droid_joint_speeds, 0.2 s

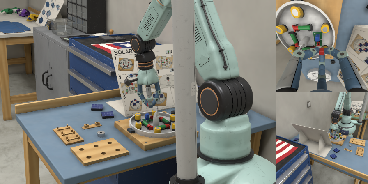R joints 8 20 112 -10 45 39, 401 -98 98, -11 -13 -99, 78 -63 0, 9, tips 0 -15 146, 10 7 146, -9 5 146. Torso joints 256. Base. Camera -664 842 655, 73 -60 -34, -62 -78 4

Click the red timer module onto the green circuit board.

[0.08, 0.00, 0.24, -0.01, -0.27, -0.10, 1.00, 0.000, 0.000, 0.000, 0.005, 0.000, 0.010, -0.001, 0.005, 0.002, 0.000, 0.000, 0.000, 0.00]
